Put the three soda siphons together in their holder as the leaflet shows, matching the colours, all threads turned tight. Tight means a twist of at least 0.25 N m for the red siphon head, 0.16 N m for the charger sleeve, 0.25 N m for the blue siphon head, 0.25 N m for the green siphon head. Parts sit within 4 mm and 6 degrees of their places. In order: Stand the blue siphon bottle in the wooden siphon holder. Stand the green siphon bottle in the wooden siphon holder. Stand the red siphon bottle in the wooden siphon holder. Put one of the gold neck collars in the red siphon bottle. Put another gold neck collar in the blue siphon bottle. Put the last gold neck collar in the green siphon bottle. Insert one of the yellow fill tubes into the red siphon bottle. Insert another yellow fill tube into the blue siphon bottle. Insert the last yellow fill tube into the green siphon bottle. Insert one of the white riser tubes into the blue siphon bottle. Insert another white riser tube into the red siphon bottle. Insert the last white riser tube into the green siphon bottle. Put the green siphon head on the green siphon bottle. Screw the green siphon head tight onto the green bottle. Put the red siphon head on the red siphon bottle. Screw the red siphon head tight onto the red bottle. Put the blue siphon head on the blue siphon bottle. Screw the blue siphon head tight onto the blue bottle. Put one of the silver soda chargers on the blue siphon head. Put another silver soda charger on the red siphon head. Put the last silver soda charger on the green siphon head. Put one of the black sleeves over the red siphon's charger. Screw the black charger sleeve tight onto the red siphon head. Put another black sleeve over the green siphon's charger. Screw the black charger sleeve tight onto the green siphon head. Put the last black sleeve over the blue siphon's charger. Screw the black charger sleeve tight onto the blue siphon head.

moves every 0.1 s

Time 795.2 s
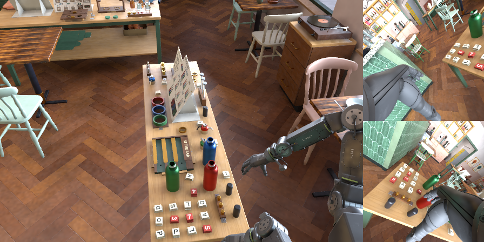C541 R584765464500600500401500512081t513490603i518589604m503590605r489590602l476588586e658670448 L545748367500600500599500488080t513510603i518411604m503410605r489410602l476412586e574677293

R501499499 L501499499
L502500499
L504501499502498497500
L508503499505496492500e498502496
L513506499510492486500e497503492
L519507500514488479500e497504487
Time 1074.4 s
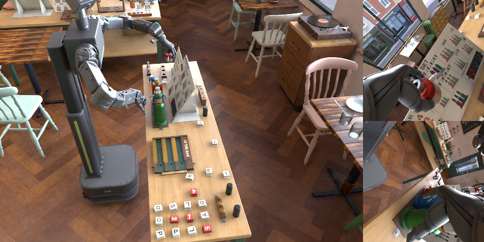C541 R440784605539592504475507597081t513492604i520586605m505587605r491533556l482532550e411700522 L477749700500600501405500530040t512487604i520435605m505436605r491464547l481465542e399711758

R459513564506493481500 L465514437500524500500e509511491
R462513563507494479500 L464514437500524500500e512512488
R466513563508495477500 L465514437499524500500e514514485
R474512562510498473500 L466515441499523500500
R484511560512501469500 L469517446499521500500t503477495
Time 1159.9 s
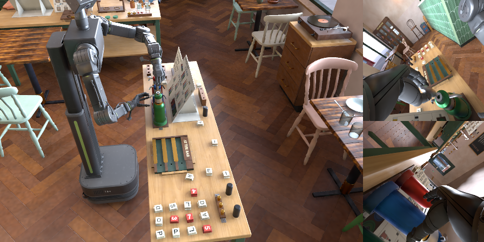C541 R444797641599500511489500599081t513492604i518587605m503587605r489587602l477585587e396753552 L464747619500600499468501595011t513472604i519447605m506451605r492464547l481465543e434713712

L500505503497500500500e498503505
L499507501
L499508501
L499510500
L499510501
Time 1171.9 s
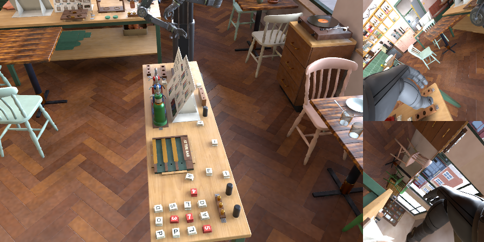C541 R500797876501500400600500501081t513492604i518587605m503587605r489587602l477585587e411754918 L476735833496600501598504522027t512481605i520441605m506441606r492466555l482467550e570707853

B504560461
B504558462
B504556463
B503554465
B503551467
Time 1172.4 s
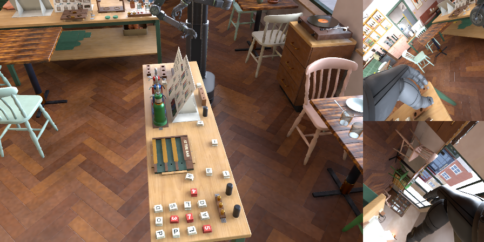C541 R521797875487500401599500487081t513492604i518587605m503587605r489587602l477585587e440754930 L492735836496600502600504508027t512481605i520441605m506441606r492466555l482467550e588707842

B503548468
B503546470
B503543472
B502540474
B502537476
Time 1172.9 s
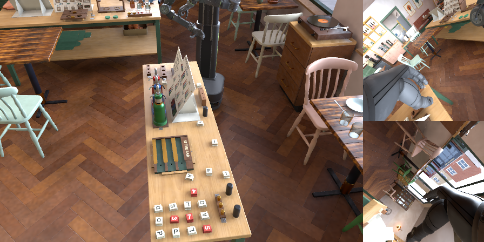C541 R538797872476500403597500476081t513492604i518587605m503587605r489587602l477585587e463754936 L504735836496600502600504497027t512481605i520441605m506441606r492466555l482467550e600707832

B502533478
B502530480
B501527482
B501524484
B501521486
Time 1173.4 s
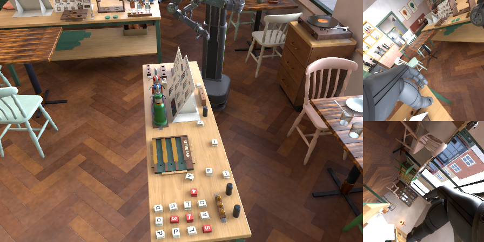C541 R548797870470500405595500470081t513492604i518587605m503587605r489587602l477585587e479754938 L512735836497600502599504490027t512481605i520441605m506441606r492466555l482467550e608707825

B501517488
B500514491
B500510494
B500507496
hold
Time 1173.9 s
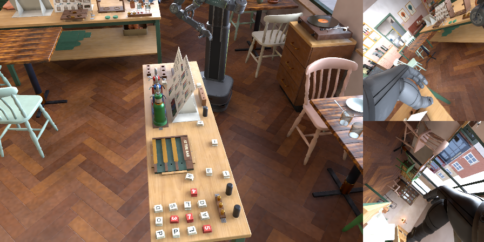C541 R552797869467500406594500467081t513492604i518587605m503587605r489587602l477585587e486754939 L515735836497600502599504488027t512481605i520441605m506441606r492466555l482467550e611707821

hold
hold
B500501499
B502504494
B505510486
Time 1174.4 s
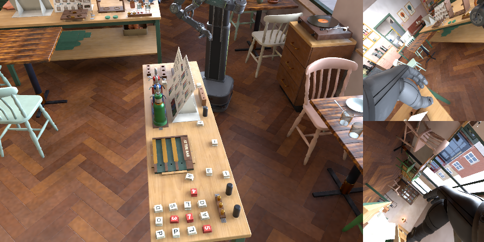C541 R552797869466500406594500466081t513492604i518587605m503587605r489587602l477585587e486754939 L514735836497600502599503486027t512481605i520441605m506441606r492466555l482467550e611707821

B508518476
B510524467
B513530459
B517536451
B520541444
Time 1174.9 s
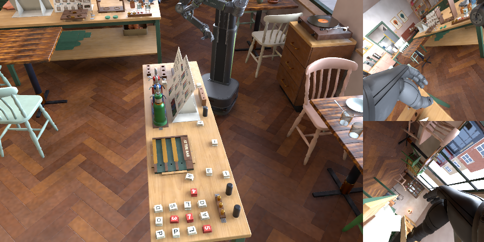C541 R555797861452500412588500452081t513492604i518587605m503587605r489587602l477585587e500754941 L514735835497600503596503472027t512481605i520441605m506441606r492466555l482467550e608707807

B522545438
B524548432
B526552427
B527555424
B528556421
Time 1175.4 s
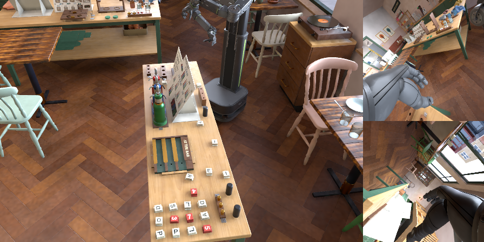C541 R558797847430500428572500430081t513492604i518587605m503587605r489587602l477585587e525754939 L511735833498600503585503447027t512481605i520441605m506441606r492466555l482467550e594707782

B529557419
B529558419
B529558419
B529557421
B528555423
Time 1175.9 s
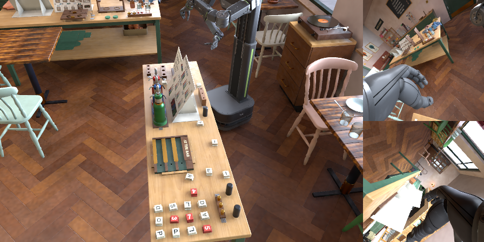C541 R557797831412500452548500412081t513492604i518587605m503587605r489587602l477585587e553754929 L508735831499600504565504424027t512481605i520441605m506441606r492466555l482467550e572707758

B526552427
B524549431
B522545437
B520541443
B517536451
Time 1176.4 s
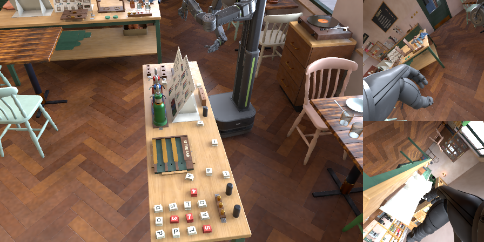C541 R553797819403500475525500403081t513492604i518587605m503587605r489587602l477585587e573754914 L505735831500600504545504411027t512481605i520441605m506441606r492466555l482467550e548707744

B514530458
B511524466
B508518475
B505512484
hold
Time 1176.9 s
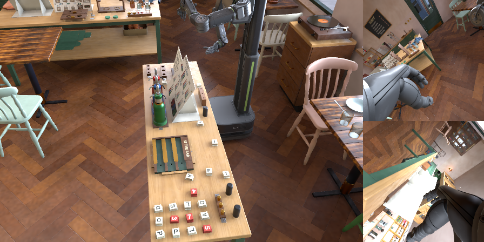C541 R550797814401500485515500401081t513492604i518587605m503587605r489587602l477585587e581754906 L504735831500600504535504407027t512481605i520441605m506441606r492466555l482467550e536707740

hold
hold
hold
hold
hold
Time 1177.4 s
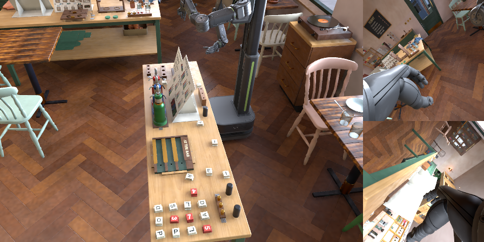C541 R550797815401500485515500401081t513492604i518587605m503587605r489587602l477585587e581754906 L504735832500600504536503407027t512481605i520441605m506441606r492466555l482467550e536707740

hold
hold
hold
L504501488500496500500t501504499i500496500m500496499
L506502473500490500500t501508499i500492500m500492499
L510504454500484500500m500492500
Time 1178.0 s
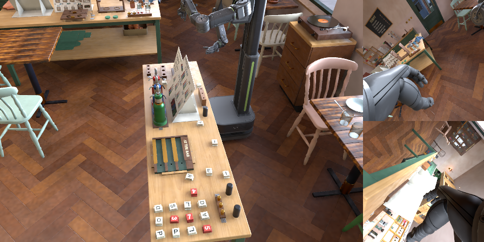C541 R550797815401500485515500401081t513492604i518587605m503587605r489587602l477585587e581754906 L504735829500600504539503408035t513484604i520437605m506437605r492466555l482467550e537707737

L513506440500479500500
L515507431500475500500t500502500
L516507426499474500500
L516508425499473499500
L516508424499473499500
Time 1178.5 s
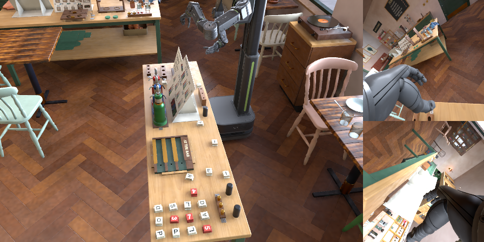C541 R550797814401500485515500401081t513492604i518587605m503587605r489587602l477585587e581754906 L509738803499600504566504425044t513489604i520433605m506432605r492466555l482467550e550710715

L516508424499472499500e552495449
L516508424499472499500e556491451
L517508424499472499500
L517508424499472499500
L517508424499472499500
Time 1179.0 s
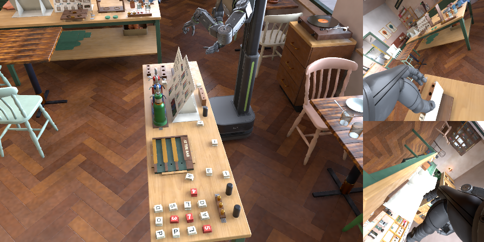C541 R550797814401500485515500401081t513492604i518587605m503587605r489587602l477585587e581754906 L515741773498600503589503455044t513489604i520433605m506432605r492466555l482467550e572707696

L516508424499472499500
L516508425499472499500
L516508425499473499500
L516508425499473499500
L516507425498472499500
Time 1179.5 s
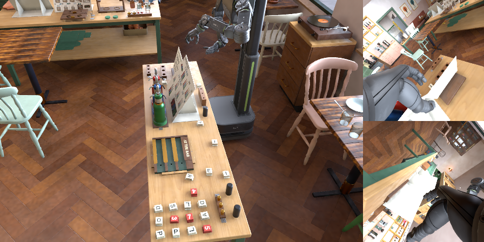C541 R550797814401500485515500401081t513492604i518587605m503587605r489587602l477585587e581754906 L520745743498600502600502491044t513489604i520433605m506432605r492466555l482467550e597700686

L516507425499472500500
L516507425499472500500
L516508425499473500500
L516510425499473499500
L515512426499473499500
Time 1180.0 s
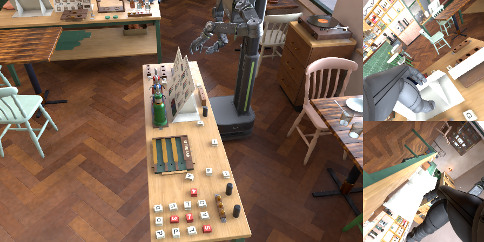C541 R550797814401500485515500401081t513492604i518587605m503587605r489587602l477585587e581754906 L526748713498600501596501528044t513489604i520433605m506432605r492466555l482467550e615690685

L515515427499473499500
L515520428499473499500
L515525430499474500500
L515531432499474500500
L514535434499475500500
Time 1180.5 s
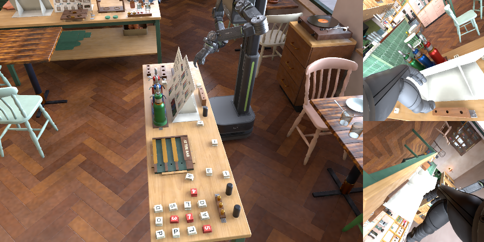C541 R550797814401500485515500401081t513492604i518587605m503587605r489587602l477585587e581754906 L531757685499600501580500560044t513489604i520433605m506432605r492466555l482467550e620686685

L514540437499476499500
L513543439499477499500
L512547442499478499500
L512548442499479500500
L512549443499479500500
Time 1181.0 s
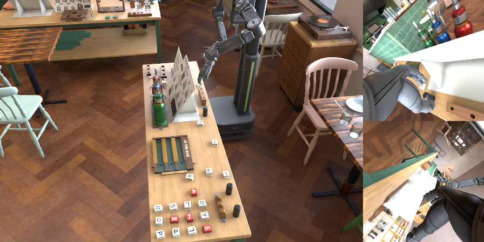C541 R550797814401500485515500401081t513492604i518587605m503587605r489587602l477585587e581754906 L535774660500600501557499582044t513489604i520433605m506432605r492466555l482467550e615692685

L512549444499479500500
L512549446499479499500e469532504
L511547451499481499500e466534506
L508541462498485500500e469531507
L505534475498490500500
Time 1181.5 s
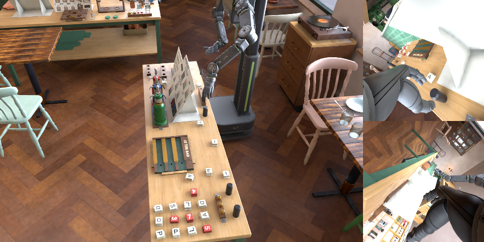C541 R550797814401500485515500401081t513492604i518587605m503587605r489587602l477585587e581754906 L540793639500600501533499594044t513489604i520433605m506432605r492466556l482467550e603704686

L502522487
hold
L500504500
hold
hold
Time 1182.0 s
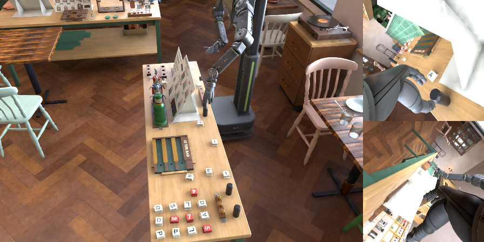C541 R550797814401500485515500401081t513492604i518587605m503587605r489587602l477585587e581754906 L540799635500600500529500596044t513489604i520433605m506432605r492466556l482467550e599709687

hold
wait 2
L500499502
L500498503
L500498504
hold
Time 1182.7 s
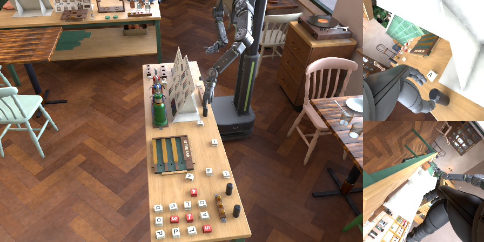C541 R550797814401500485515500401081t513492604i518587605m503587605r489587602l477585587e581754906 L540799636500600500529500596044t513489604i520433605m506432605r492466556l482467550e599709687

hold
hold
L501501501
L501509501
L502518501
L502524501
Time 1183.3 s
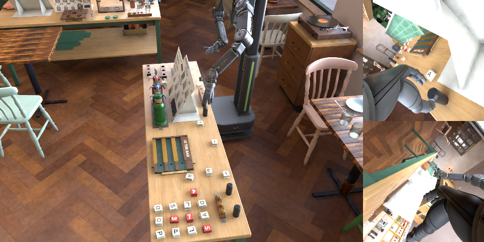C541 R550797814401500485515500401081t513492604i518587605m503587605r489587602l477585587e581754906 L540801636500600500529500596044t513489604i520433605m506432605r492466556l482467550e598710688

L502526501
L501522501
L501517502
L501510502
hold
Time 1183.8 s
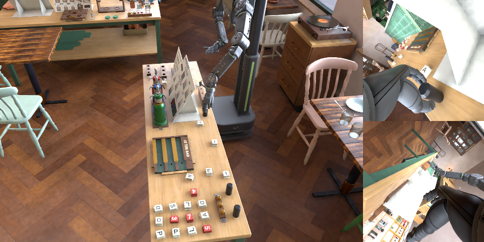C541 R550797814401500485515500401081t513492604i518587605m503587605r489587602l477585587e581754906 L540810636500600500529500596044t513489604i520433605m506432605r492466556l482467550e595717691

hold
Lt500497500i500503500m500503500
Lt500494500i500505500m500505500
Lm500505500
Lt500495500i500505500m500505500
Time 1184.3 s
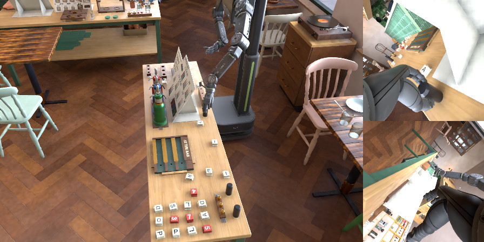C541 R550797814401500485515500401081t513492604i518587605m503587605r489587602l477585587e581754906 L540810636500600500529500596035t513485604i520437605m506436605r492466556l482467550e594717691

Lt500496500i500505500m500505500
Lt500497500i500505500m500505500
Lt500497500i500502500m500505500
Lt500501500i500499500m500505500
Lt500497499i500502499m500501499
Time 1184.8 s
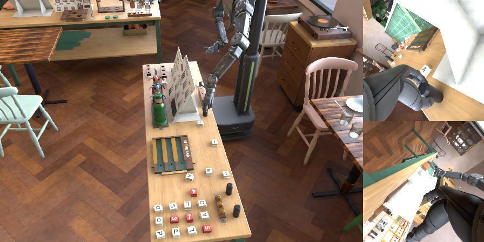C541 R550797814401500485515500401081t513492604i518587605m503587605r489587602l477585587e581754906 L540810636500600500529500596028t513483605i520440606m506443606r492466556l482467550e594717691

Lt500490498i500506499m499504498r500500498l500500499
Lt501483496i499509498m499506497l501500498
Lr500500497
L501497501m500507497l501500498
L501487501t501485496i499508498r500500498l501500498
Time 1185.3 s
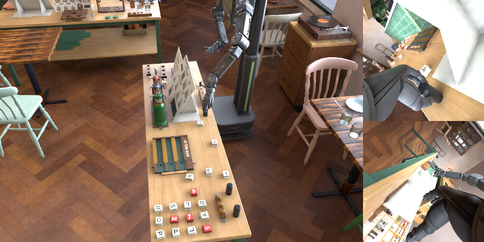C541 R550797814401500485515500401081t513492604i518587605m503587605r489587602l477585587e581754906 L540810636500600500529500596025t513481604i520442605m505443605r492466553l483467548e594717691

L500473501t501484496m500508498r500500498l500500498
L500459501r500500498l500500498
L501447501t501483496i499509498r500500498l500500498
L501438501m500508497r500500498
L501431501r500500498l500499498
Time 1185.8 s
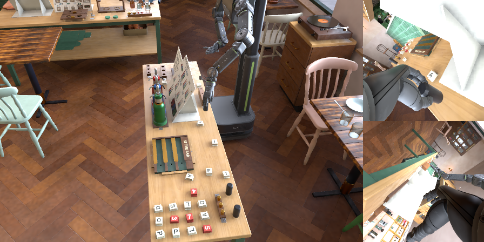C541 R550797814401500485515500401081t513492604i518587605m503587605r489587602l477585587e581754906 L540795636500600499529500596025t513480604i520442605m505443605r492466550l482467545e602707687

L501428501
L501429501
L501440502r499499499l500499499
L501453502
L501470501
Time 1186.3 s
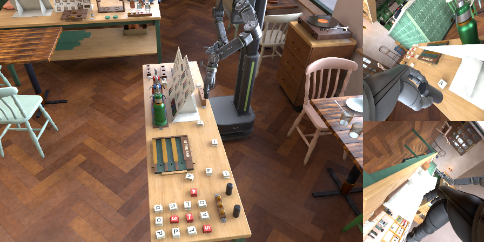C541 R550797814401500485515500401081t513492604i518587605m503587605r489587602l477585587e581754906 L540770636500600499529500596025t513481604i520443605m505443605r491466548l482465543e611695685

hold
Lr500499499
hold
hold
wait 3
R500500503
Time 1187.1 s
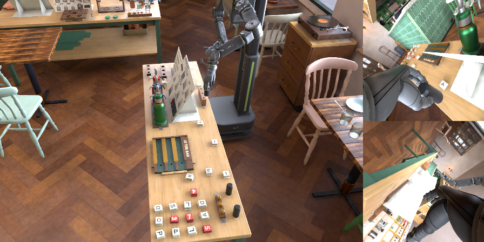C541 R550797814401500485515500401081t513492604i518587605m503587605r489587602l477585587e581754906 L540767636500600500529500596025t513481604i520443605m505443605r491465547l482465543e612693685

hold
hold
R501499502
hold
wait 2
B499499502
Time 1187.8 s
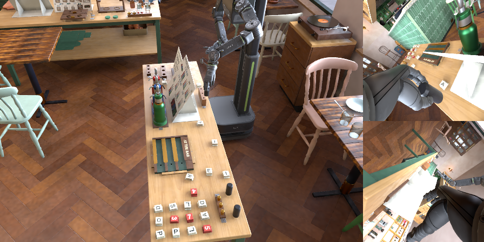C541 R550797815401500485515500401081t513492604i518587605m503587605r489587602l477585587e581753906 L540767636500600500529500596025t513481604i520443605m505443605r491465547l482465543e612693685

B498494509
B496487518
B494481528
B492475537
B490469546
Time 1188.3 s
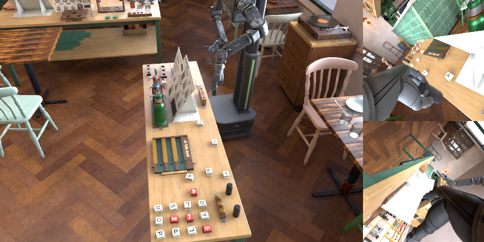C541 R552797817403500477523500403081t513492604i518587605m503587605r489587602l477585587e575753911 L556767638500600500521500598025t513481604i520443605m505443605r491465547l482465543e624693693

B489463554
B488458561
B487454567
B486451572
B485448576
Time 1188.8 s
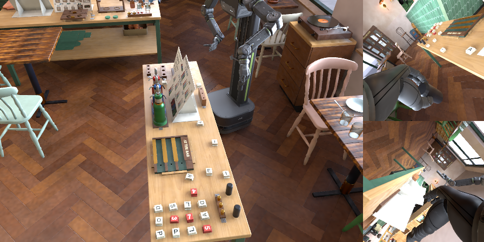C541 R555797826411500455545500411081t513492604i518587605m503587605r489587602l477585587e555753923 L602767653500600500498500600025t513481604i520443605m505443605r491465547l482465543e655693722

R500500501 B485446579
B485445580
B485445580
B485446580
B485447578
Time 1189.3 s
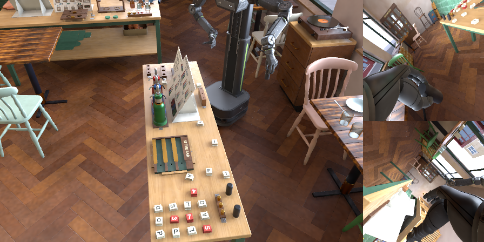C541 R556797838429500430570500429081t513492604i518587605m503587605r489587602l477585587e527753930 L652767687500600500468500595025t513481604i520443605m505443605r491465547l482465543e682693768

B486449575
B487452570
B487456565
B488460558
B490465551
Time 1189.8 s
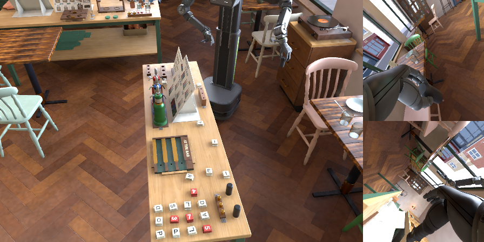C541 R554797848449500414586500449081t513492604i518587605m503587605r489587602l477585587e503754929 L685767726500600500445500583025t513481604i520443605m505443605r491465547l482465543e694693813

B491471543
B493477534
B495484524
B496490515
hold
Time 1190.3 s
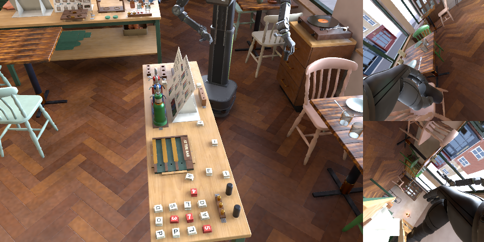C541 R551797852459500409591500459081t513492604i518587605m503587605r489587602l477585587e492754927 L697766747500600500435500576025t513481604i520443605m505443605r491465547l482465543e695693833

B500497502
Lt502483495i498510497r500499500 B500495503
B500491506
B499487509
B499483511
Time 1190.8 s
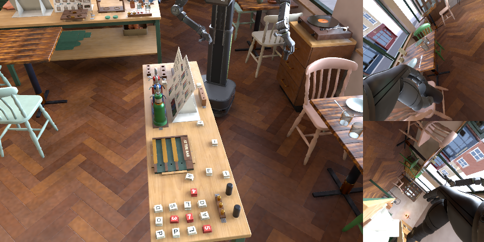C541 R550797852461500408592500461081t513492604i518587605m503587605r489587602l477585587e488753927 L697767750500600500434500575025t513481604i519443605m505443605r492464547l482465543e693693837

B499480514
B499477517
B499473519
L499499501 B499469521
B499466523
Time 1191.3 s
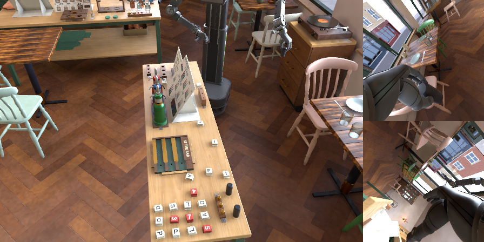C541 R541797856467500406594500467081t513492604i518587605m503587605r489587602l477585587e475753926 L695767763500600500429500571025t513481604i519443605m505443605r492464547l482465543e685693850

B499463526
B499460528
B498457530
B498453532
B499450535
